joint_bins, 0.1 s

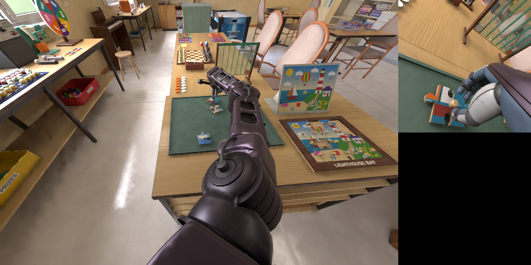R joints 51 78 -52 42 58 -57 49, 366 -738 47, -1 0 -100, 21 -98 0, 21, tips 12 22 105, 20 57 105, 5 56 106, -8 34 56, -18 32 50. Torso joints 589. Base. Head -60 48. Camera 90 -72 509, 33 -58 -74, -87 -50 0

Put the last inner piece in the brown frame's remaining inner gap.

126 127 128 128 129 130 129 40 128 128 128 128 128 128 128 127 128 128 128 128 128 128 128 128 128 128 128 128 128
